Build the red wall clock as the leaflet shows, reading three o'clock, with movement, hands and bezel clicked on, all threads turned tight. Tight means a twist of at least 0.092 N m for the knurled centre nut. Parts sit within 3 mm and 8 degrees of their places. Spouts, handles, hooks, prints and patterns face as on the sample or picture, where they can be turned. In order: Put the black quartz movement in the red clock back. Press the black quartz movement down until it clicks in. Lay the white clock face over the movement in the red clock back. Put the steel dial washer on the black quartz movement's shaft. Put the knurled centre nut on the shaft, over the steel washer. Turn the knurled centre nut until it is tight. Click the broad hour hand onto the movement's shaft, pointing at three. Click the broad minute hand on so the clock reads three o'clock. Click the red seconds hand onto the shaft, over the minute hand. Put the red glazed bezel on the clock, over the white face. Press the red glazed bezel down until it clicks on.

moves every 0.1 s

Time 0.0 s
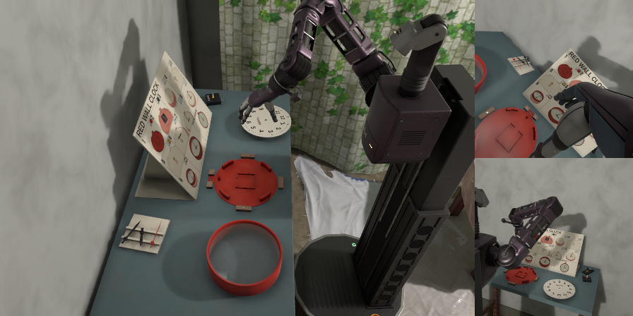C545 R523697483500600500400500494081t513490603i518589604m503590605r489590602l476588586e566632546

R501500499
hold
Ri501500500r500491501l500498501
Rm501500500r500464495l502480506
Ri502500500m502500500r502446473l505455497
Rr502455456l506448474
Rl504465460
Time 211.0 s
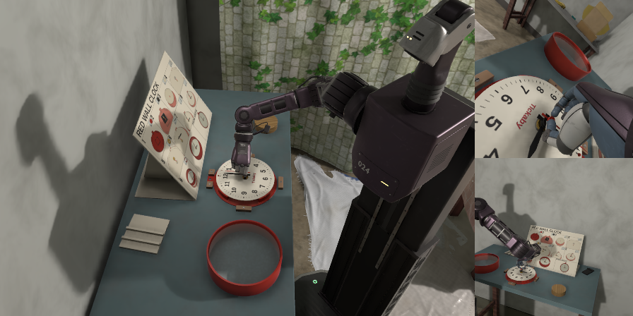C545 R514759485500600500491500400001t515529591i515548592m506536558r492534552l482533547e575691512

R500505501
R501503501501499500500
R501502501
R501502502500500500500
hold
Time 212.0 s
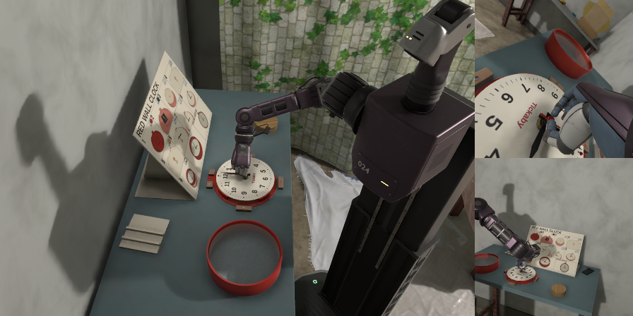C545 R514760485499600502488502401000t514529591i515548592m506536557r491535551l482534546e575692511

hold
hold
R500502501
R500503501499501500500
R500504501
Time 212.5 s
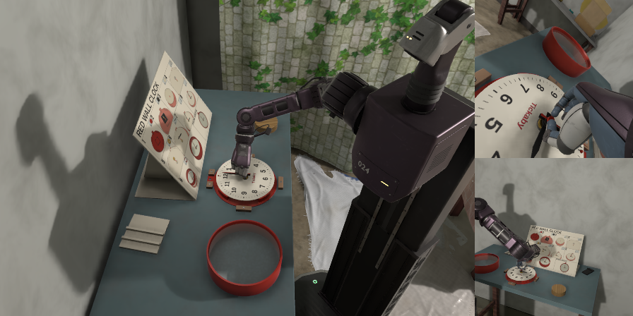C545 R514760485499600502485502401000t514529591i515548591m506536557r491535551l482534546e576692511

R500504501500501500500
Rr500500499
R501504502t501504498i501497499
Rm500500499l501500499
Rt501505498m500501498r500500499
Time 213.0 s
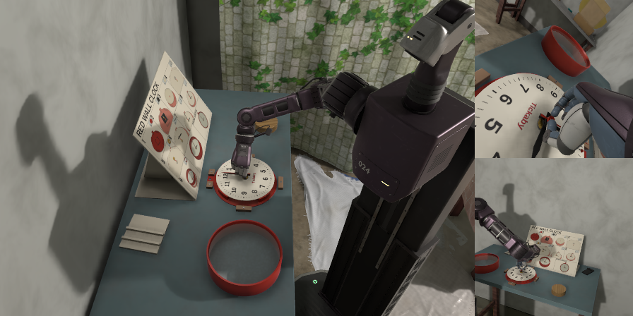C545 R514760485499600502484502401001t514529590i516548591m506536557r491535551l482534546e576692511

Ri500496499r500501498l500500498
Rm500501498
hold
Rt501503499i501498499
R500502502t500501500i500499500m500500501l500500501
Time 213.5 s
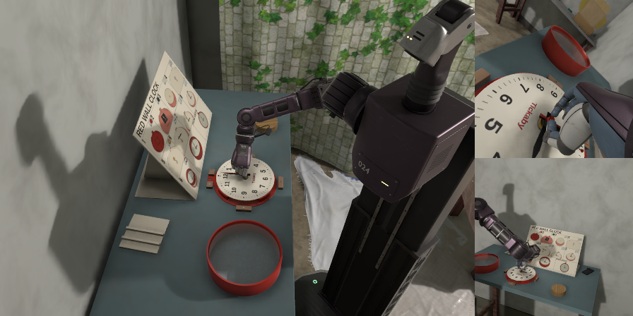C545 R514761485499600502484502401001t514529590i516547591m506538555r491536549l482534544e576692511

R500500502t500498500i500502500r500499501
R501496502t500496500i500504500
R501491502t500499500i500501500
R500488502t499489500i498512500m500499503r500500502l501500501
R500488502t498480504i497522504m500499504r500500503
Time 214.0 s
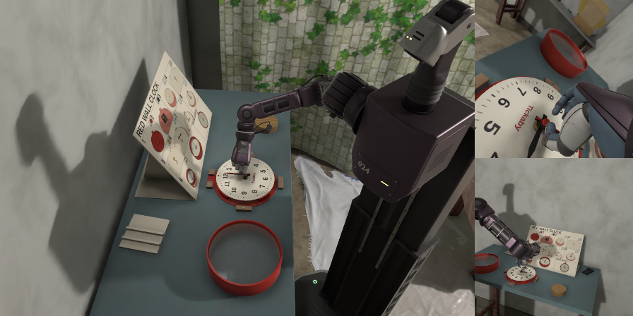C545 R514756485499600502484502401011t514522591i515555592m506537557r491535551l482534546e577691512

R500491502t499479510i497529512m500500505r500500503l500500501
R500494502t500477512i499530511m499500504l500500501
R500497502t501479509r500500502l500500501
Rt502486504l500500501
Rt499493500m500500501l500500501
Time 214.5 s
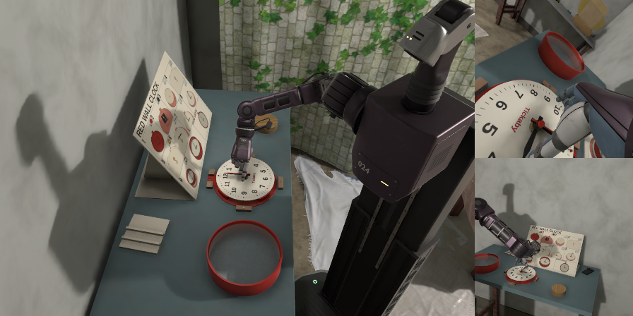C545 R514753485499600502484502401059t514491604i513589603m505537562r491535554l481534547e578689513

Rt499498499r500500501l500500501
Rl500500501
B499502494
Rt500499500r500499501l500500501 B498508480
B497516463
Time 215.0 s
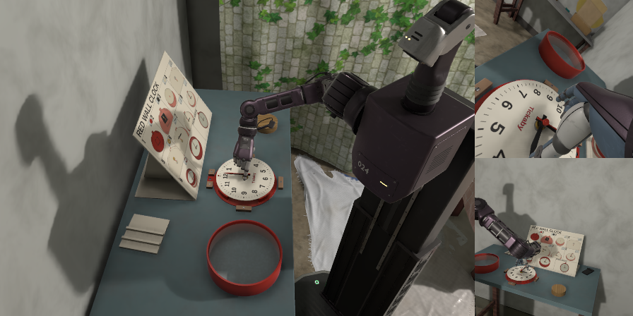C545 R517754488500600502481502402061t513489603i513589603m505537563r492534555l481534549e581689513

Rl501500501 B496522449
Rl501499501 B495526439
Rl501499501 B495527436
B497527436
B498525443
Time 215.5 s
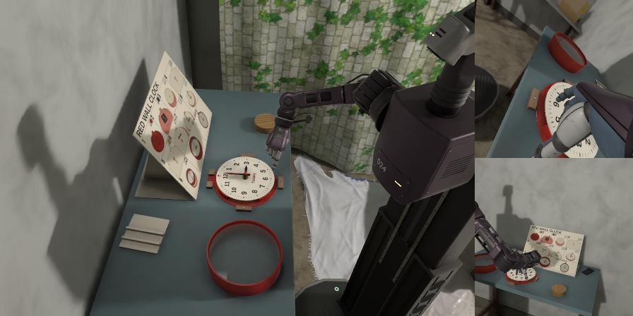C545 R546754500499600501458501409061t513489603i513589603m505537563r492534556l482533550e611689508

B499521454
B499515468
B500507484
hold
hold
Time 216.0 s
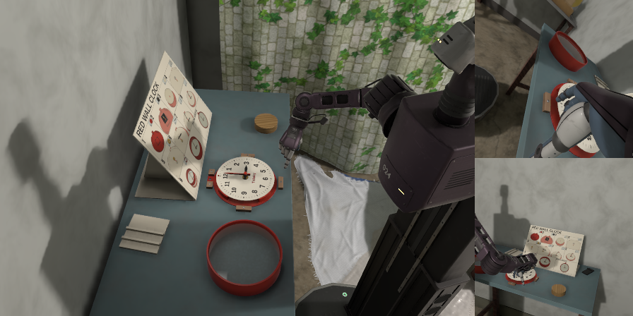C545 R554754500500600502451501413061t513489603i513589603m505537563r492534556l482533550e623689503

hold
hold
hold
hold
hold
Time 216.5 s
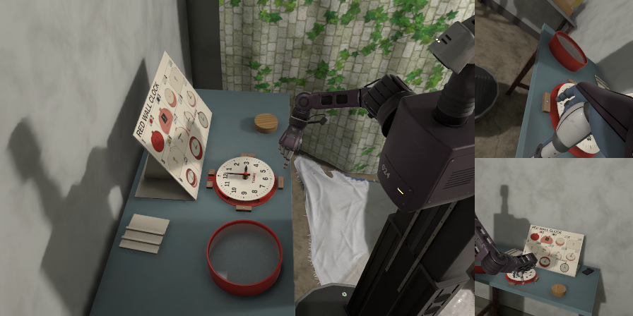C545 R554754500500600502451502413061t513489603i513589603m505537563r492534556l482533550e623689503

hold
hold
hold
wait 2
Ri502500500m500500506
Ri504500501m499506524
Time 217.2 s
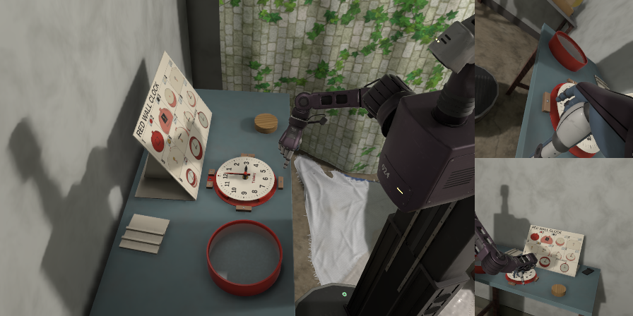C545 R554754500500600502451502413061t513489603i513589603m505537563r492534556l482533550e623689503

Ri506500501m499529539
Rm500548535
Ri503500500m501542520
Rm502527504
Ri501500500m501513500
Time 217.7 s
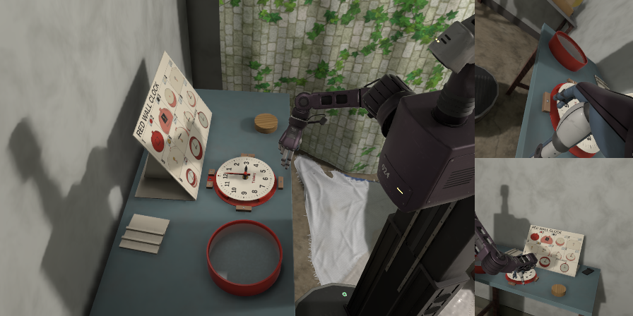C545 R554754500500600502451502413081t513489603i519588605m505582606r492534556l482533550e623689503

hold
hold
R497498494499500501500t500506501i500498500m500496500
R495495488497500502500t500517502i500488501m500488500
R492493480495500503500t500516501i500489500
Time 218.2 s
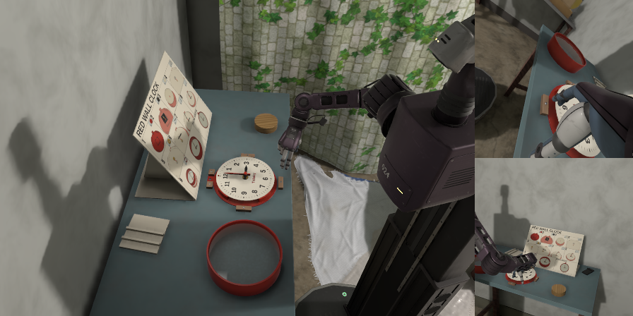C545 R553753497498600500451499413076t513495604i520584606m505585605r492534556l482533550e623690502

R489492474493499504500t500513500i500492499m500488500
R486491469491499505500t500510500i500493499m500488500
R484491465490499505500t500514500i500489500m500488500
R484493464490499505500t500508500i500488500m500488500
R485495464490499505500t500505500i500488500
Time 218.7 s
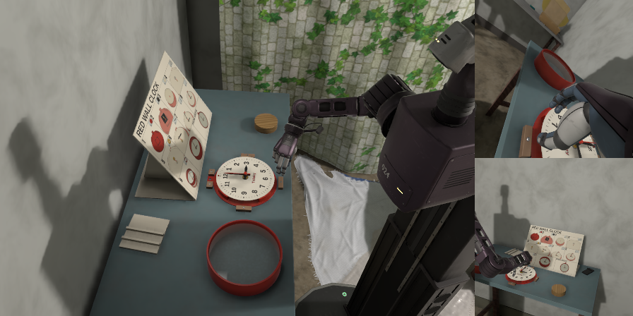C545 R546749481491598484453481414038t513516605i520566606m505566605r492534556l482533550e622695499

R485496464490500506500t500503500i500495500m500495500
R485497464489500506500t500503500i500496500m500496500
R484498464489499506500t500501500i500499500m500499500
R484499465490499506500t500504499i500496499m500497499r500500499
R484501465490499505500t500501500i500499500m500499500r501500500
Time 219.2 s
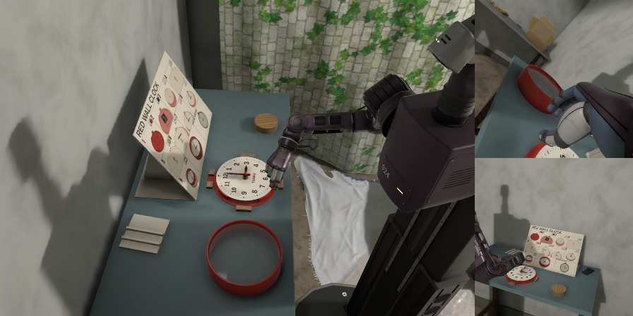C545 R538747461481592465457460419029t513518605i520559605m505560605r492534555l482533550e618704491

R485502464490499505500t500505499i500498499m500497499r500500499
R485503464490499505500t499500500i500501500m500500501r500500501
R485504465490500506500t500499500
R486506468490500505500t500498500m500501500
R488506471491499504500
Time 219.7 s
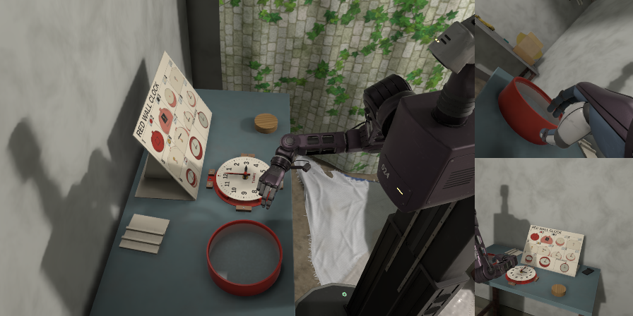C545 R530749442473581448463442428027t513520604i520559605m505559606r492534556l482533550e612713480

R491506477494499503500
R493504485496500502500
R497502492
hold
hold
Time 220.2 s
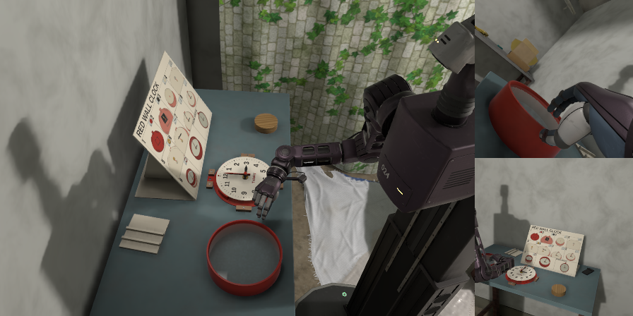C545 R528751435471577443465436432027t513519604i520559605m505559605r492534556l482533550e609717475

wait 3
R499499498
R498498497
R499499498500500501500
hold
R500500499
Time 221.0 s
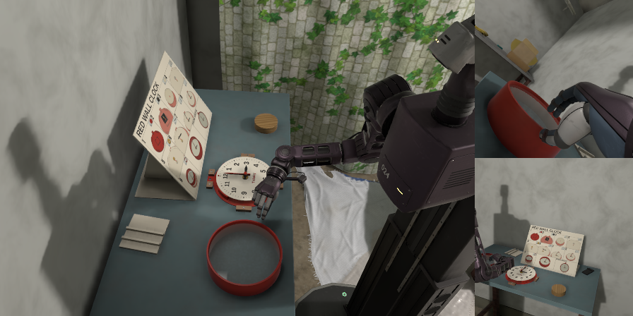C545 R527750435471577443466436432027t513519604i520559605m505559605r492534556l482533550e609717474

hold
R499502498
R498506496
R497512494500500499500
R495516492
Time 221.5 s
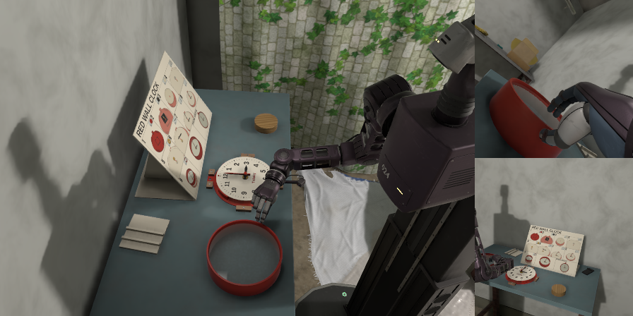C545 R526754433471577442465436432027t513519604i520559605m505559605r492534556l482533550e608718473

R495516492
R496512493
R498507495
hold
hold
Rt500504500i500497500m500496500
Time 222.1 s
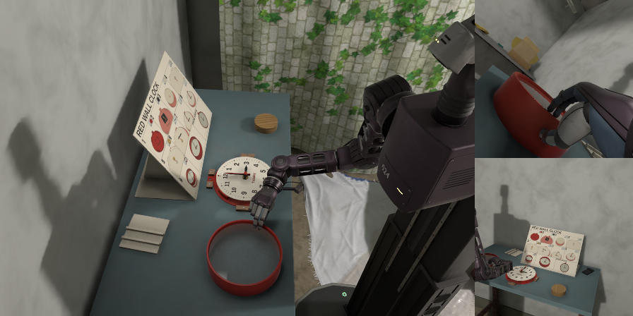C545 R525758431471577442465436432027t513519604i520559605m505559605r492534556l482533550e605719470

Ri500496500
Rt500504500m500496500
Rt500504500i500496500m500496500
Ri500496500m500496500
Rt500503500m500496500
Rt500503500i500496500m500495500
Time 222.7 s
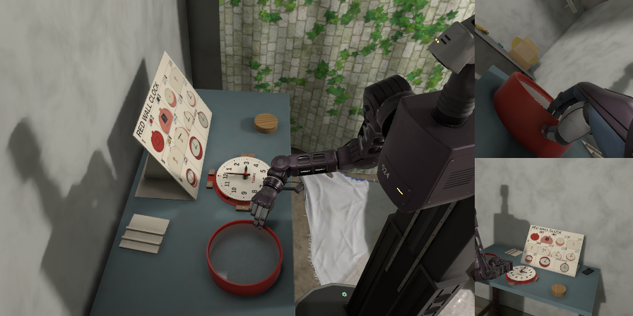C545 R525758431471577443465436432015t513525604i520553605m505552605r492534556l482533550e605719470

Rt500503500i500496500m500495500
Rt500504500i500496500m500495500
Rt500499500m500501500
Rt500507498i499497499m500496498r500500499
Rt500508498r500500498l500500499
Rt501510497i499496498m500494498r500500497l500500498
Rt501510497i500495498
